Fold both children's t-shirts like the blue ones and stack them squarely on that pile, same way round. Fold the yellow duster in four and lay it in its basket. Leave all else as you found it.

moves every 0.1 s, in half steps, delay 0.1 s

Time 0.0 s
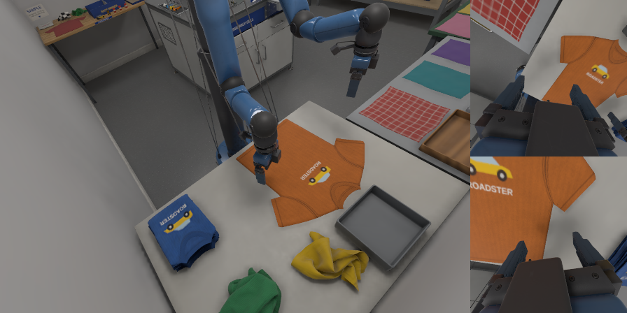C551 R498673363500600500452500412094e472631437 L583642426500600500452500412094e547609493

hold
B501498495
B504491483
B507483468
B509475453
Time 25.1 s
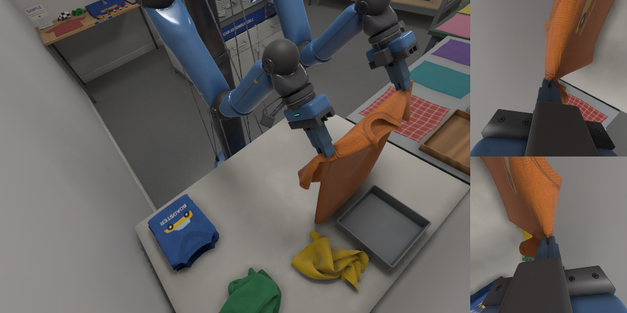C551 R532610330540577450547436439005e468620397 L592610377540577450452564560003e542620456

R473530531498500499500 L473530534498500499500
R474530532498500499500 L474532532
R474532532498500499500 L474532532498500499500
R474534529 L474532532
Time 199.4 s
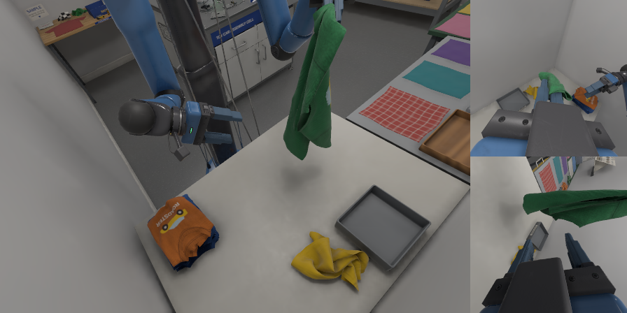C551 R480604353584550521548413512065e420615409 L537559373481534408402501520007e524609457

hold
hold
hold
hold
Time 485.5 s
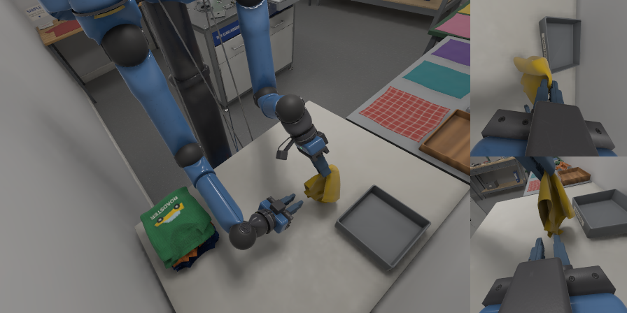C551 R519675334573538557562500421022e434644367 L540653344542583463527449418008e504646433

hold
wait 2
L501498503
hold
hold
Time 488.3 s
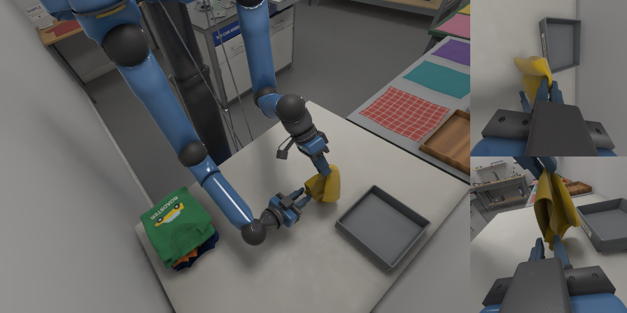C551 R528679341577524560562500421022e437643368 L541653344542583462527449418008e504646433

R503504504
R501504503500498500500
hold
hold
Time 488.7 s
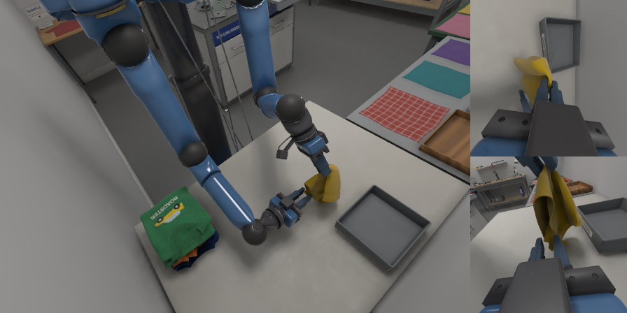C551 R529679342576524560562500422022e437643367 L541653344542583462527449418008e504646433

hold
R500498500500500500496
hold
hold
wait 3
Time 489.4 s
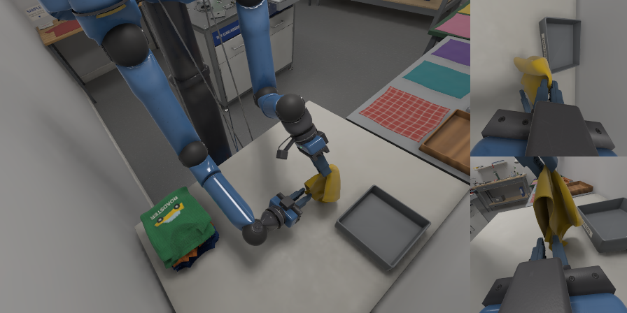C551 R529679342576524560562500422018e437643367 L541653344542583462527449418008e504646433

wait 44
R500500500500500500494
hold
R500500500500500500494
hold
hold
hold
R499498502498500499497
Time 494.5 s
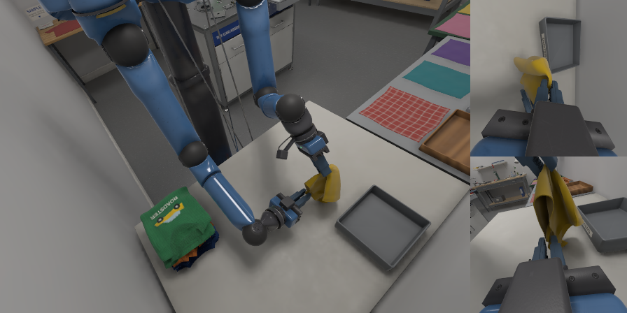C551 R529680342576524561562500422012e437643367 L541653344542583462527449418008e504646433

hold
hold
hold
R500500500
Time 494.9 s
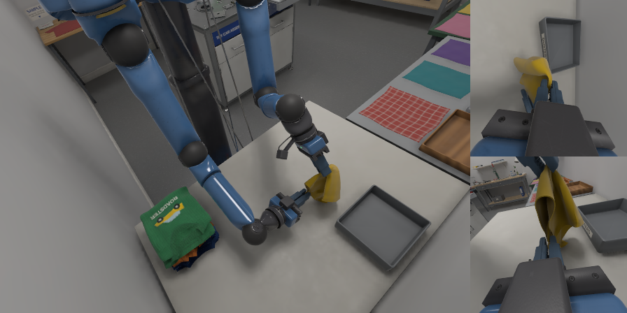C551 R529679342576524560562500422008e437643367 L541653344542583462527449418008e504646433

hold
R500500500500500500497
hold
R500498500500500500504
hold
R500500500500500500495
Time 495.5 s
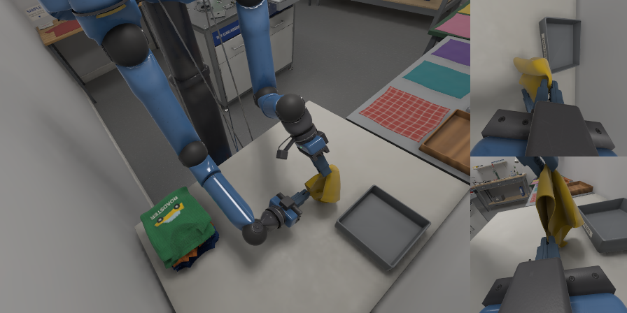C551 R529679342576524560562500422003e437643367 L541653344542583462527449418008e504646433

hold
hold
hold
hold
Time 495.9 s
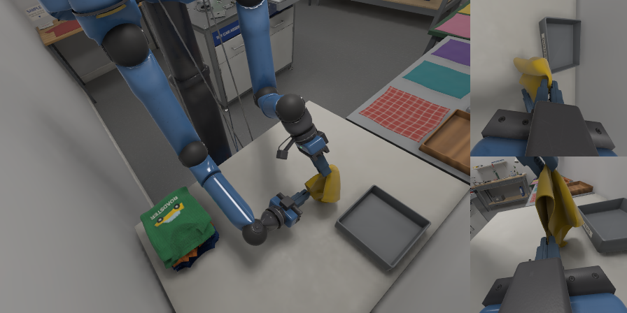C551 R529680342576524560562500422003e437643367 L541653344542583462527449418008e504646433

hold
hold
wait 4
R498496499499500502500 L498500499499500502500
R495494497 L498500499496500503500
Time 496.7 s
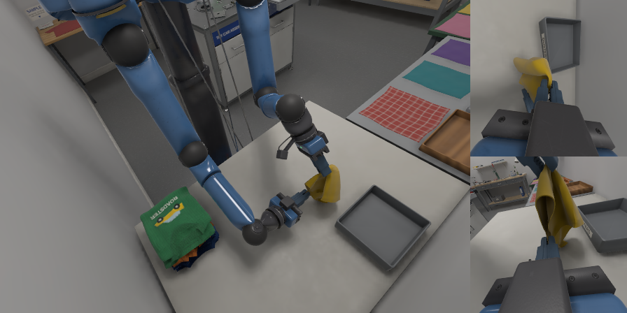C551 R529680342576524560562500422003e437643367 L541653344542583462527449418008e504646433

R494494495499502502500 L500500500495500504500
R492492494498502504500 L500500500495500504500
R490488493498500504500 L500500500495500504500
R490486493498500504500 L498500499495500506500
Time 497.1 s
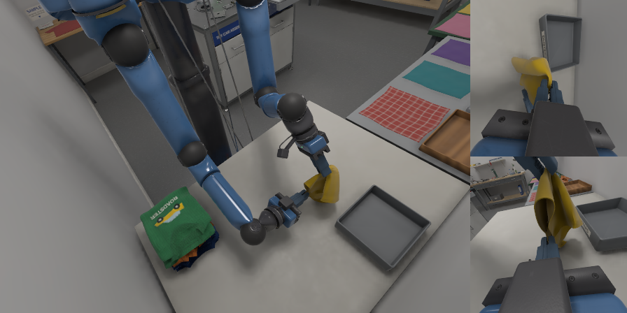C551 R527678341576526559562500421003e436643368 L541653343539583460528448420008e504646434

R491486491498500504500 L498500499495500506500
R493484492498500504500 L498500499495500506500
R495484493496500503500 L498500499495500506500
R494484495496500503500 L500500500496500507500
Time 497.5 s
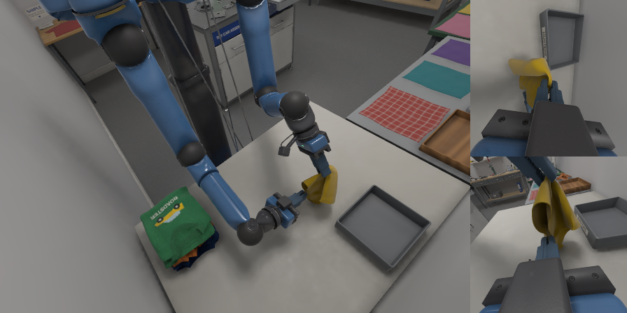C551 R525675339575529559561501421003e435644368 L540653343535583457531446422008e504646435

R494480495498500504500 L500500500496500507500
R495480493497500505500 L500498500495500506500
R495480493495500504500 L498498499495500506500
R496480495496500503500 L498500499495500504500
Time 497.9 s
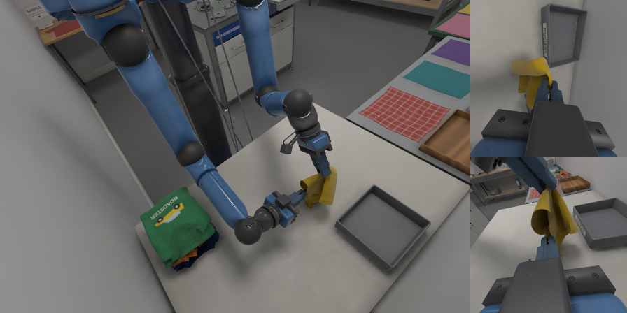C551 R524671337574533558561501421003e435644368 L540653343531583454534445424008e505647436

R497484496499500502500 L500500500495500504500
R499488497499500502500
hold
hold
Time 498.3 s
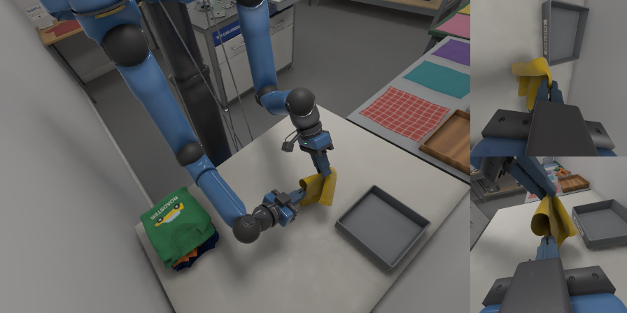C551 R524668336574536557561500421003e434644368 L540653343528583451536444425008e506647437

hold
hold
hold
hold
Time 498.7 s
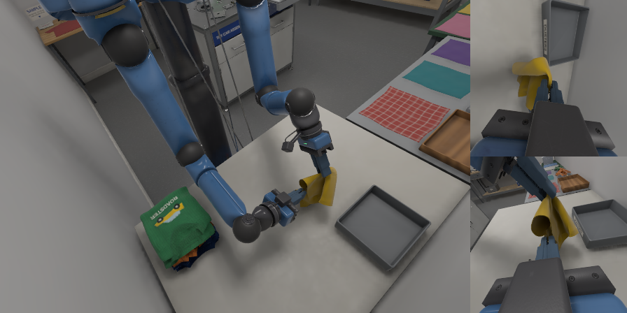C551 R524667336574536557561500421003e435644368 L540653343528583451536444425008e505647437

hold
hold
hold
hold
